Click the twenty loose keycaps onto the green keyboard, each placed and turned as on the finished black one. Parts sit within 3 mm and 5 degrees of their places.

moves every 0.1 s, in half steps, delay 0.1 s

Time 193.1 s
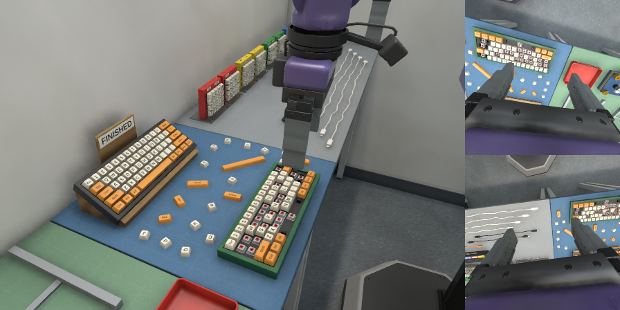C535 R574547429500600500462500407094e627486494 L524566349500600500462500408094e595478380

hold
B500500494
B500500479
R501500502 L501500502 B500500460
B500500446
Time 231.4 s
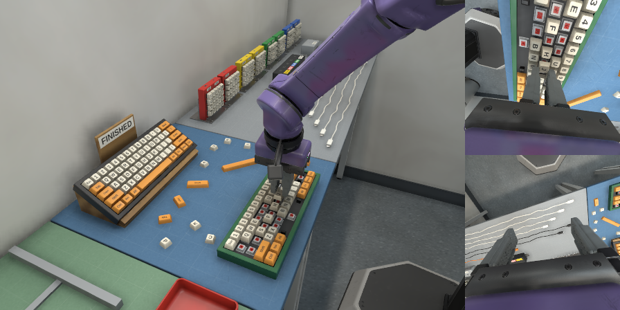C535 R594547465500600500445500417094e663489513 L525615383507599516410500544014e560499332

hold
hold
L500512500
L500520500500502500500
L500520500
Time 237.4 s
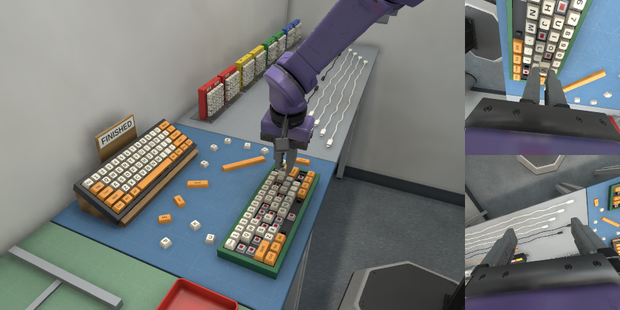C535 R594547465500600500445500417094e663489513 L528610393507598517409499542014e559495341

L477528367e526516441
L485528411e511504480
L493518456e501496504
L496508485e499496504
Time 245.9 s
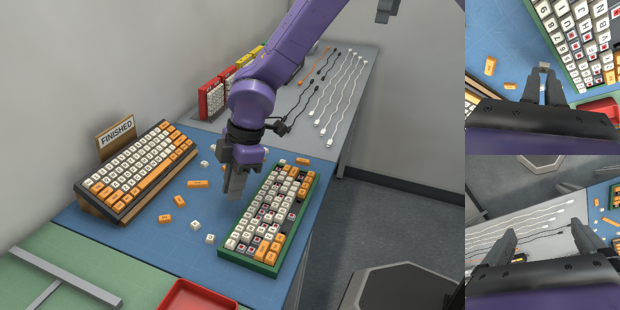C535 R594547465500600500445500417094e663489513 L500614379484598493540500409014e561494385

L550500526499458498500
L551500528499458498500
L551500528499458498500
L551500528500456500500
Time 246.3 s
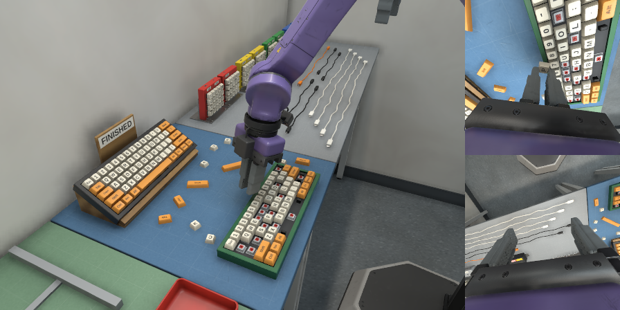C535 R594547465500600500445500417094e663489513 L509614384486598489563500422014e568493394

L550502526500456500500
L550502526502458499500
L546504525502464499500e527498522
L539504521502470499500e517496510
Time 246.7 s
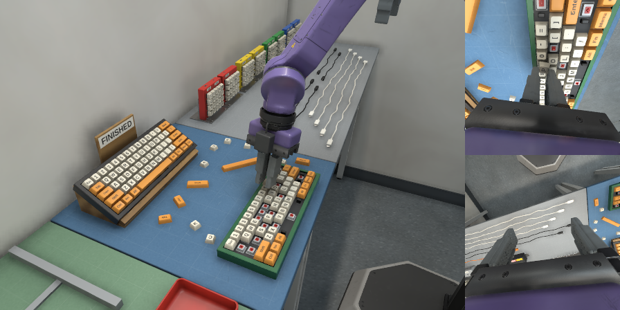C535 R594547465500600500445500417094e663489513 L517614388489598486580500439014e575493403

L524504514500480500500e509496502
L514504507500488500500e501498498
Le499498496
hold
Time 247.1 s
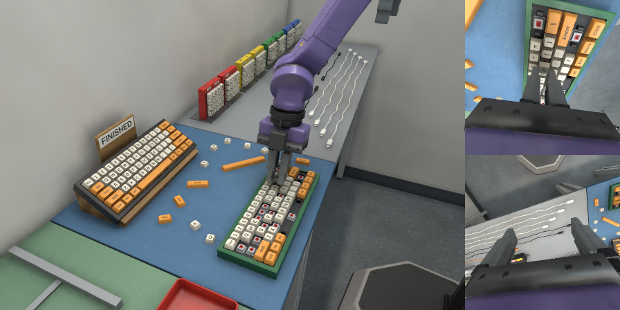C535 R594547465500600500445500417094e663489513 L524615391492598485589501455014e577492404

hold
L500512500
L500520500499500498500
L500520500
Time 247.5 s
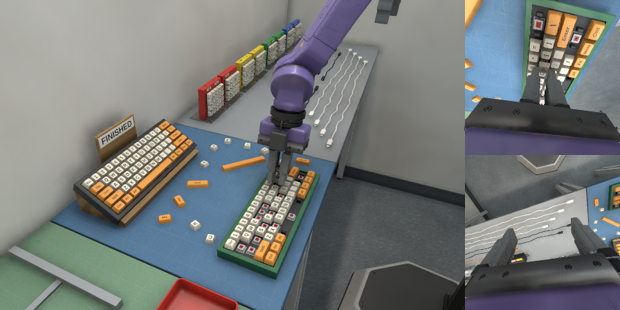C535 R594547465500600500445500417094e663489513 L524615392492598485589501455014e577492404

hold
hold
hold
L501502498500500500510
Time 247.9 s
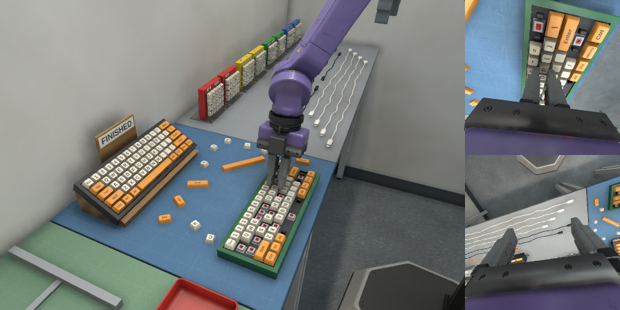C535 R594547465500600500445500417094e663489513 L524617392493599484590500455014e575494404

L501502498500500500508
hold
hold
hold
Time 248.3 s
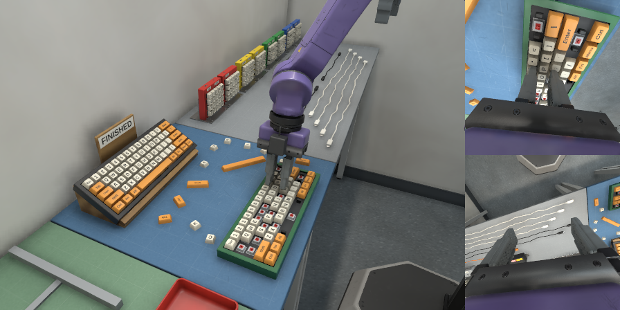C535 R595547465500600500445500417094e663489513 L524617391492599485590500455022e575494404

hold
L497496503508500498500
L493490506515500496500
L485492514522500496500
L482498519522500496500
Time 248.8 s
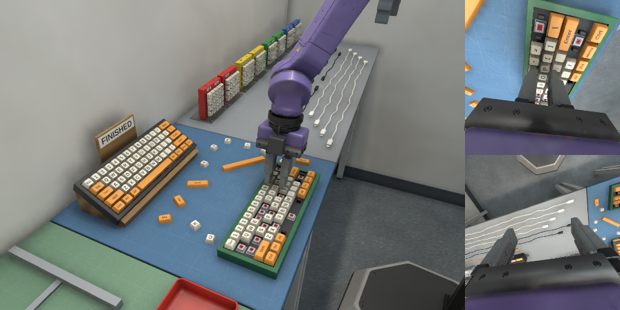C535 R594547465500600500445500417094e663489513 L523616392494599490590501455022e574492401

L486506516516500498500
L492508510508502500500
L497508505502512499500
L501506504500520500500
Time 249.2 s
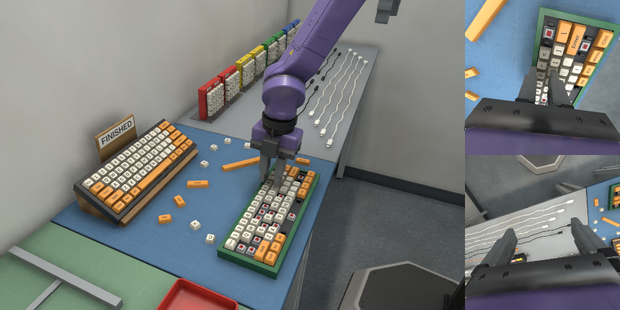C535 R594547465500600500445500417094e663489513 L521617395495600499589504455022e569491393

L501512502500518500500
L500520500
L500522500
hold
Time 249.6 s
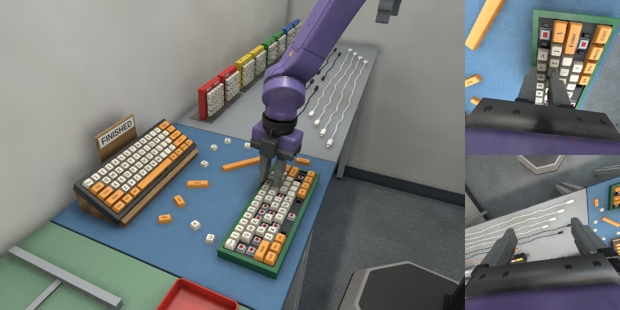C535 R595547465499600500445500417094e663489513 L521618395495600499585504447022e567491392

hold
L500520500
hold
L500516500
L499494502
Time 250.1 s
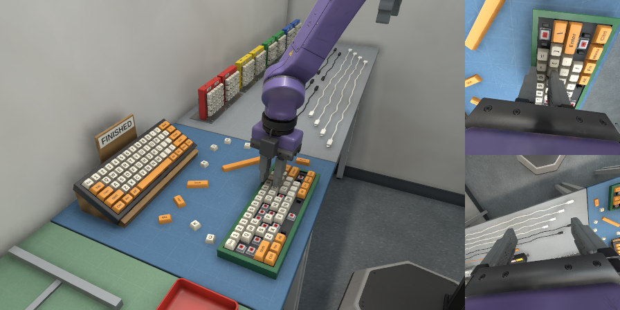C535 R595547465500600500445500417094e663489513 L521618395495600499585503447022e567492393

L494470510500506500500
L475450538497526503500
L454446570489550507500
L433470607484574510500
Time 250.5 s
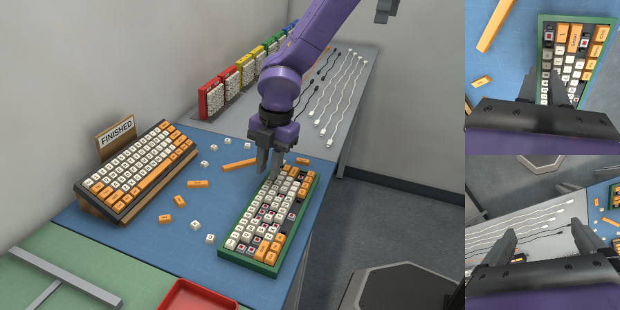C535 R594547465500600500445500417094e663489513 L518613399495600498580503440022e570490393

L423506624483584513500
L433550607486570510500
L454576570492548508500
L480574532497524505500
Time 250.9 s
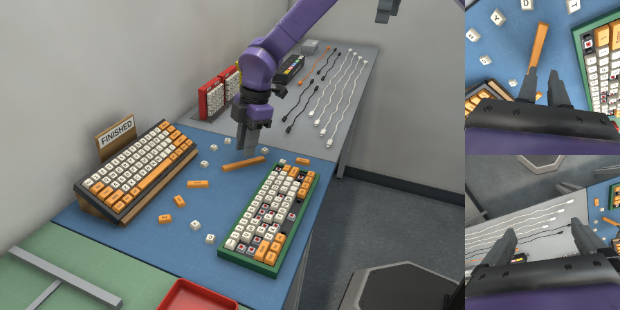C535 R594547466500600500445500417094e663489513 L506615418486599493545500411022e570498404

L492550510
L501526502
hold
hold
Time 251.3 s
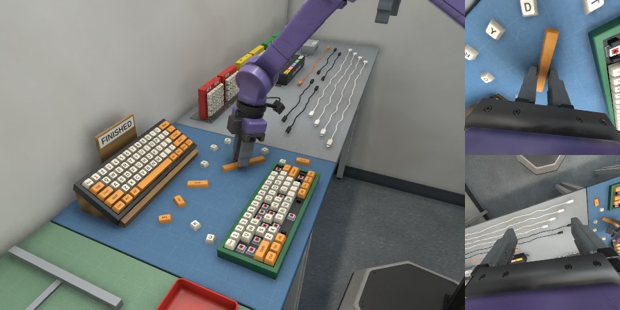C535 R594547465500600500445500417094e663489513 L505623420484599493539500408022e566506407

hold
L499500498
hold
hold
L500500500500500500489
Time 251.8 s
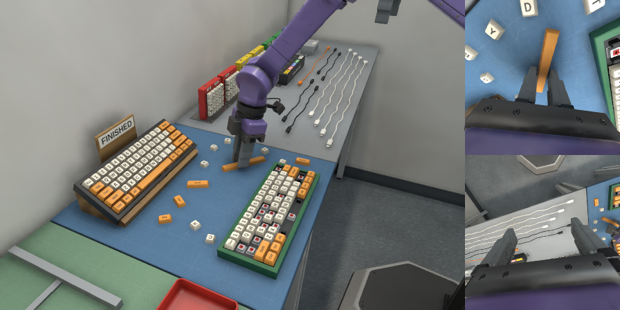C535 R594547465500600500445500417094e663489513 L505624420484598493539500408022e566506407

hold
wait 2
L500496500
L500488500
L502472493500510500500
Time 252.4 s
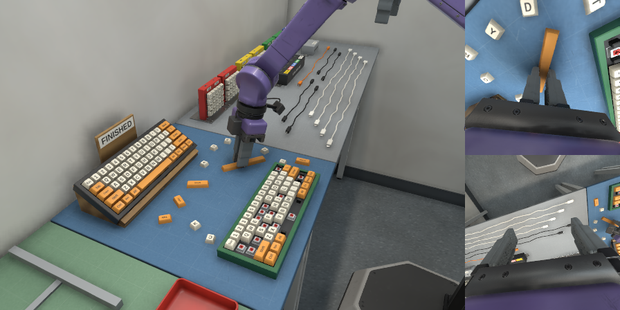C535 R594547465500600500445500417094e663489513 L505624420484598493539500408014e566506407

L508454483500526500500
L514442465500552500500
L524438448500580500500
L532450432500604500500
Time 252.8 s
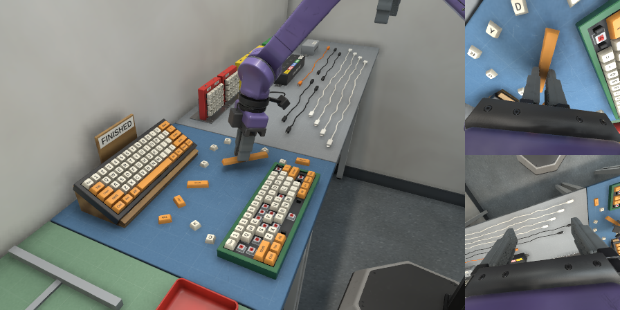C535 R594547465500600500445500417094e663489513 L506617418483598496525500403014e567499402

L540466423500620500500
L542484418500628500500
L546494417498630501500
L550500414498630501500
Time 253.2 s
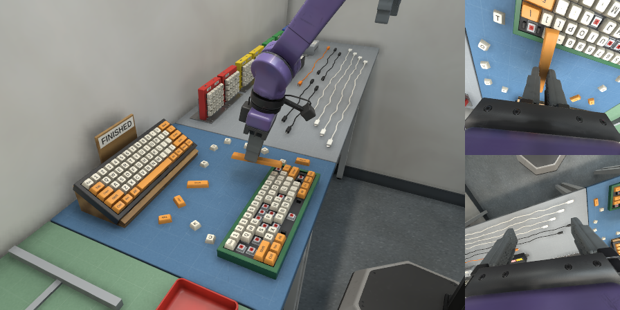C535 R594547465500600500445500417094e663489513 L512609405484598508458500409014e565487378

L551504412498630501500
L553508409498630499500
L554514407498630499500
L551520410498622501500
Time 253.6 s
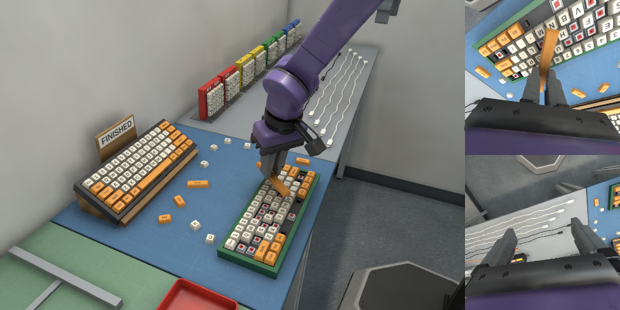C535 R594547465500600500445500417094e663489513 L521610390494598517405500468014e563489347

L545524420498606501500
L533520437498580501500e514528443
L520514459498550499500e507508480
L508506477498524499500e502498501
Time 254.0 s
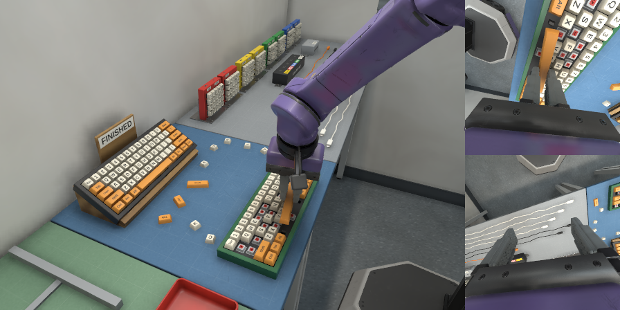C535 R594547465500600500445500417094e663489513 L529613376505598517406499534014e566497326

hold
L499500496498502501500
L499500498
hold
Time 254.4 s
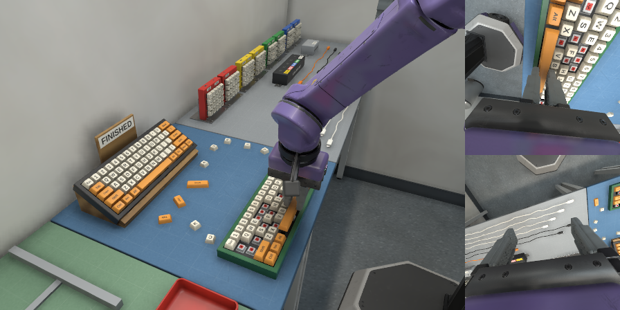C535 R594547465500600500445500417094e663489513 L531614373508598516410500545014e567497326

hold
L501508502
L502516501e487502512
L502520501e486500516
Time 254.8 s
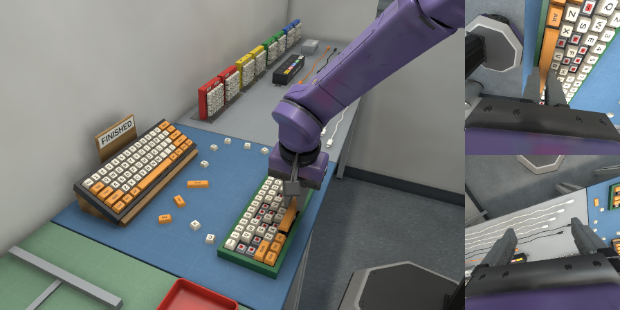C535 R594547465500600500445500417094e663489513 L531614373508599515411500545014e567497327

L500516500e486498518
Le493500512
L501502502
hold
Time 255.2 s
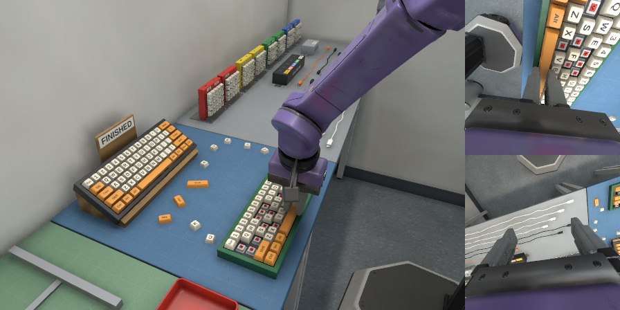C535 R594547465500600500445500417094e663489513 L531617373508599515410500545014e564497330

hold
hold
L500502500500500500508
hold
hold
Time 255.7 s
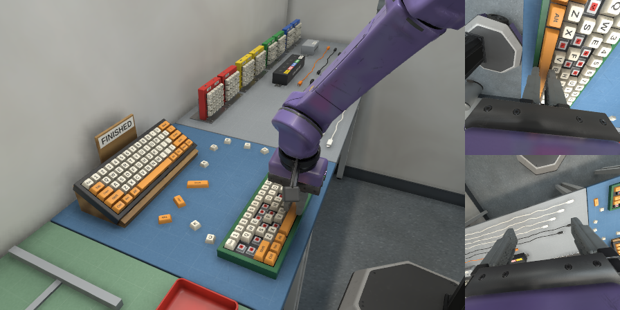C535 R594547465500600500445500417094e663489513 L531617373507599515410500545014e564496330

L498502501
hold
hold
L496496499493500504500
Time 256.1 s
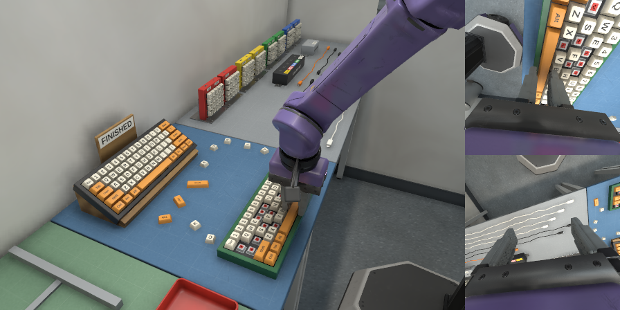C535 R595547465500600500445500417094e663489513 L531617373507599515410500544022e564497330

L489490499484500510500
L477492498479500516500
L468498498480500518500
L475506498487500514500
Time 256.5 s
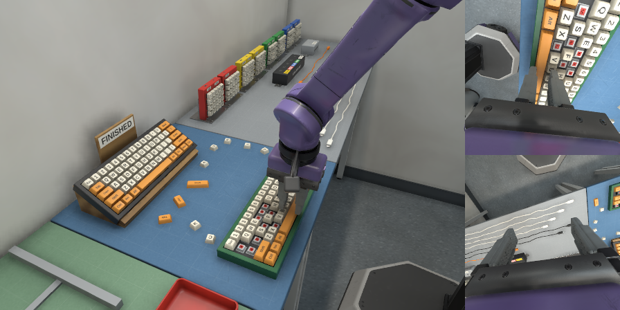C535 R594547465500600500445500417094e663489513 L528616373501600507410498544022e564492337

L487510497
L495518497499500502500
L499522498
L499522498
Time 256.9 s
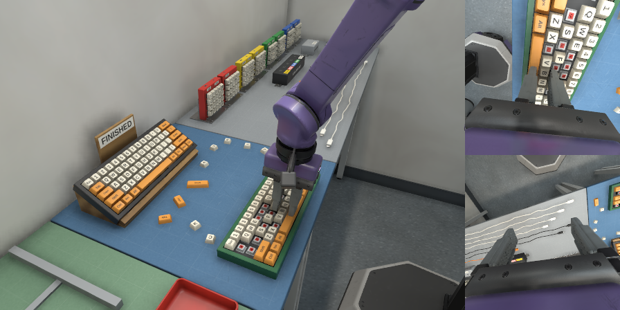C535 R595547465500600500445500417094e663489513 L526618372496600502411496545022e562491345

L499522498
hold
hold
hold
L498494501
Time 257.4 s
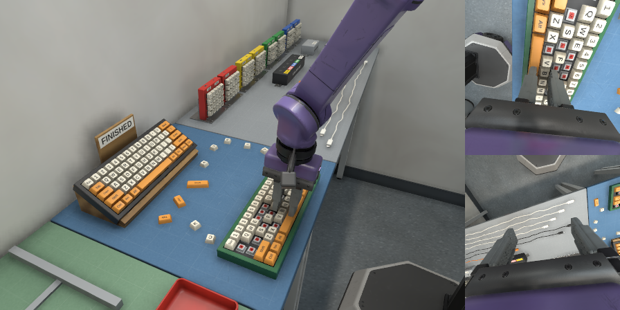C535 R595547465499600500445500417094e663489513 L526618372497600502411496545022e561491345

L494470508502494499500
L477450539504476499500
L458444575506456498500
L434460619508432498500
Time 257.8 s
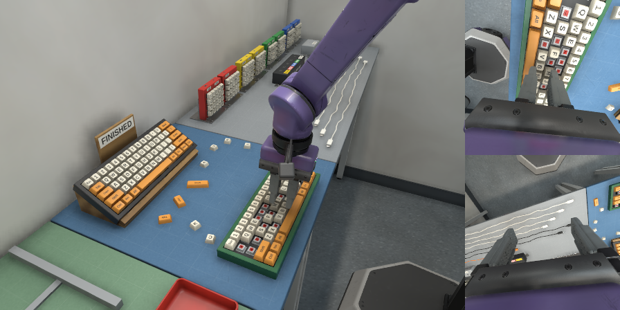C535 R594547465500600500445500417094e663489513 L523613376497600503407496537022e564489345

L417482648509416496500
L405498664512408497500
L401502667514404498500
L405498664515404502500
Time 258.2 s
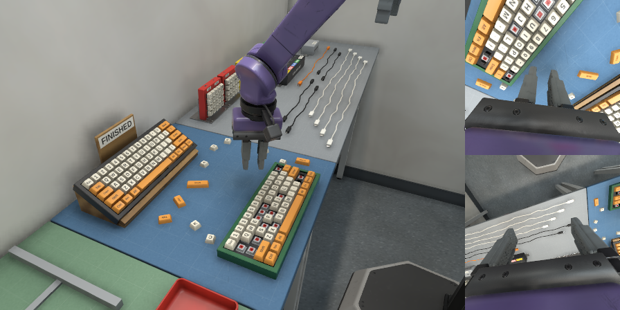C535 R594547465500600500445500417094e663489513 L511609398497600505400497495022e558492362

L408498661513404503500
L411506656514408505500
L414524645512414505500
L434552611510434506500
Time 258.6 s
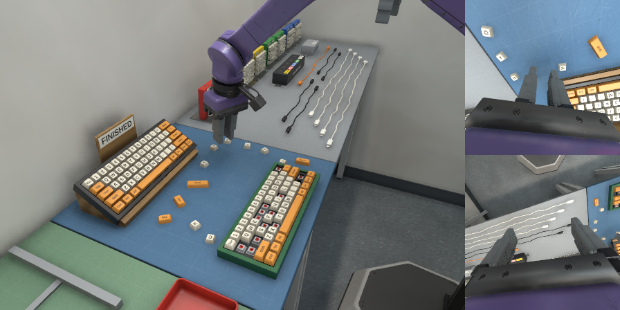C535 R595547465500600500445500417094e663489513 L492610429491599509424499435022e554503385

L457574571505456505500
L480570532503478505500
L490550511
L496524499
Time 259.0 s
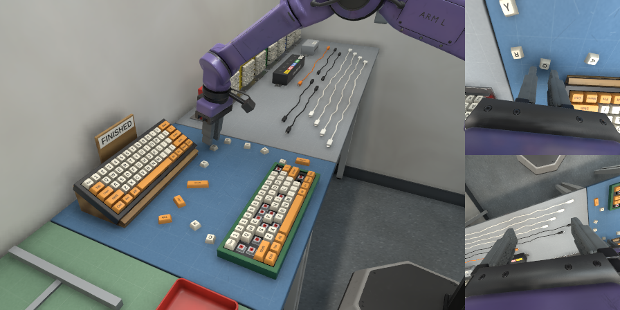C535 R594547465500600500445500417094e663489513 L485621442487599509444500417022e552520399

hold
L499502498
hold
L499500498
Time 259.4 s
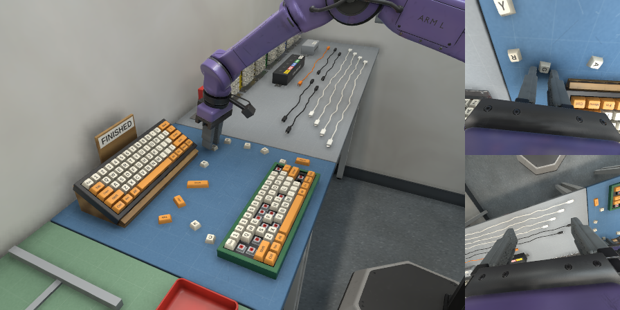C535 R594547465500600500445500417094e663489513 L485623442485598510444500417022e552522399

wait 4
L499498498
hold
hold
L500500500
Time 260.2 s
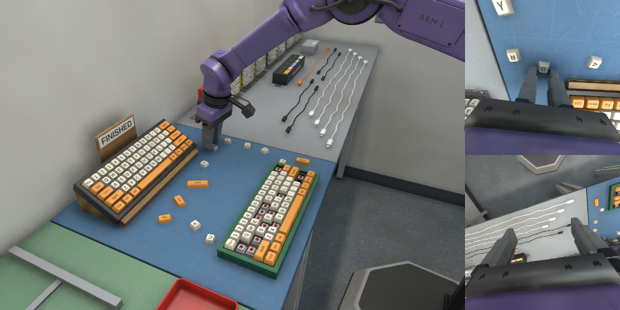C535 R594547465500600500445500417094e663489513 L485623442485598510444500417022e552522399

hold
hold
L501502502
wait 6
L502500499
hold
hold
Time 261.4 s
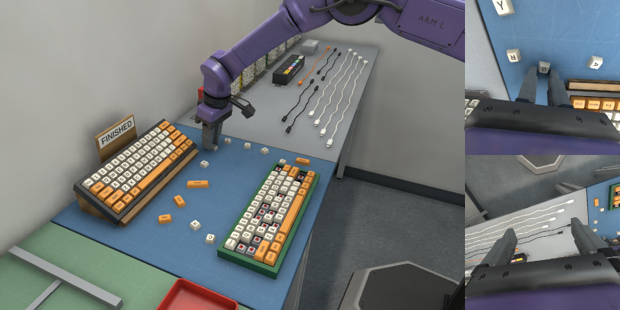C535 R594547465500600500445500417094e663489513 L485624442485598510444500417022e552522399

hold
L500500500500500500489
hold
hold
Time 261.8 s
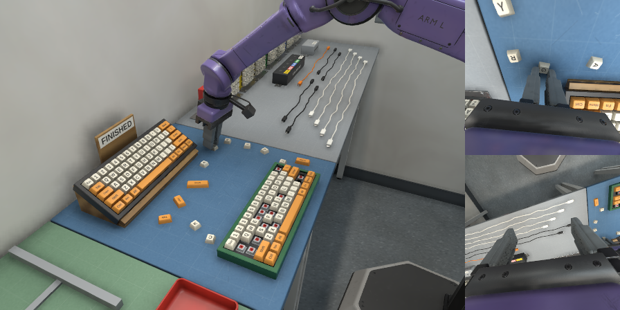C535 R594547465500600500445500417094e663489513 L485624442485598510444500417014e552522399

hold
L500498500
L500492500
L504482493500504500500
L517464469500520500500
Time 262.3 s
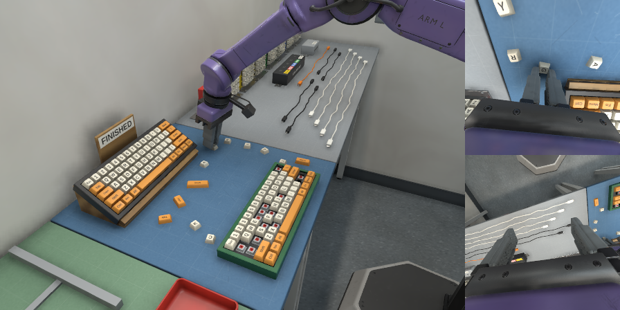C535 R594547465500600500445500417094e663489513 L485623442485598510444500417014e552522399

L531450436500540500500
L553440395500564500500
L571444361500584500500
L586458341499596498500
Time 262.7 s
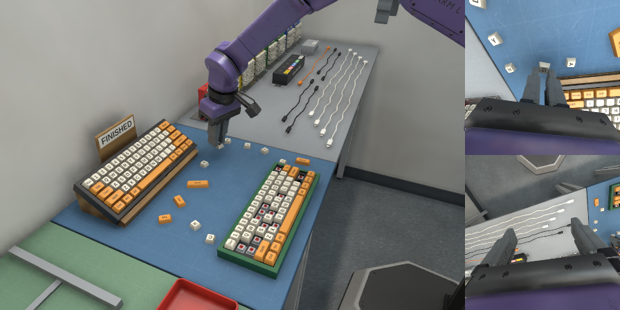C535 R594547465500600500445500417094e663489513 L490616433487598512428499430014e552509390

L591476335499602498500
L592490333498604499500
L590500333498604499500
L588510340498598499500
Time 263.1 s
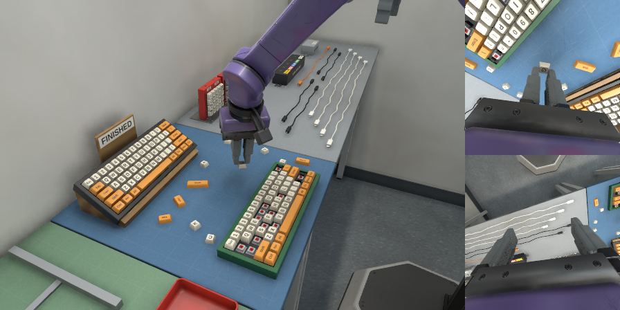C535 R594547465500600500445500417094e663489513 L507610400497598518400499491014e555496359

L581522354498588499500
L561528393498564499500
L538528432498540499500
L517520469498520499500
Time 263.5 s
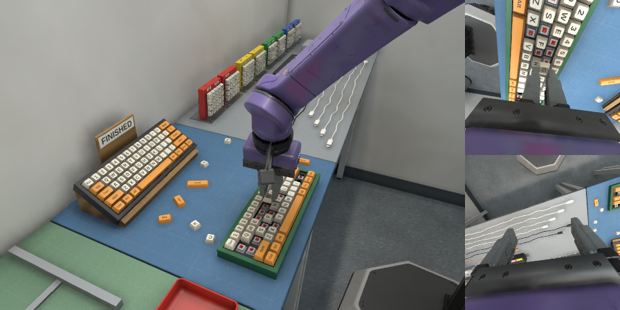C535 R595547465500600500445500417094e663489513 L520613377506598517408499539014e561497333

hold
hold
L501500498
hold
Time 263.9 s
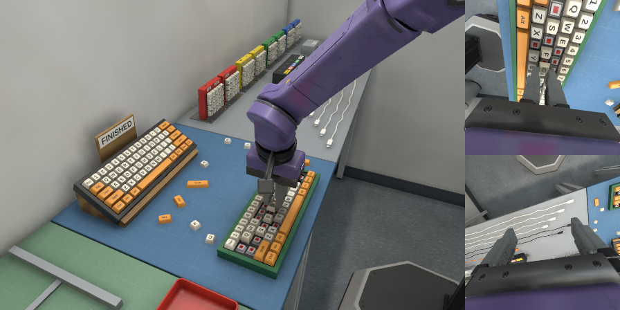C535 R594547465500600500445500417094e663489513 L521615375507598516411500545014e562499331

L499502498
L500510500
L500520500
L500518500
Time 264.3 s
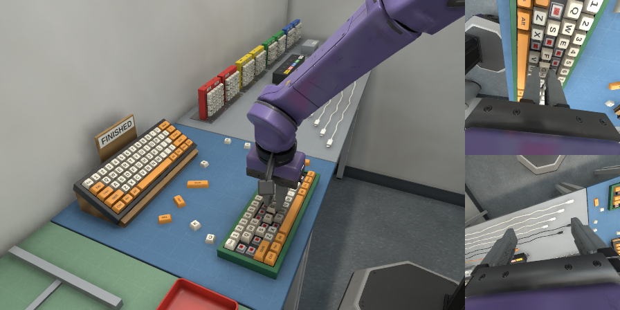C535 R594547465500600500445500417094e663489513 L521616375508598516410500545014e561499331

hold
hold
L502500499
hold
L502500499500500500508
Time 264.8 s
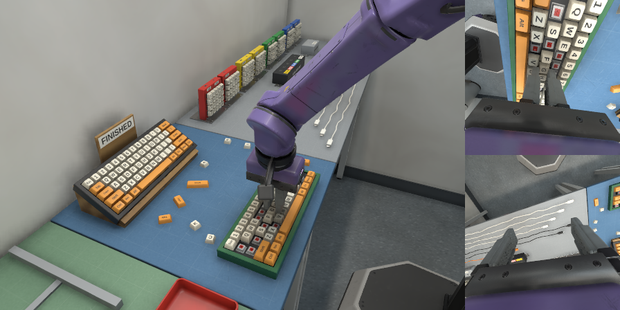C535 R594547465500600500445500417094e663489513 L521618374507598516410500545014e560500331

hold
hold
hold
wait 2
L496494501493500504500
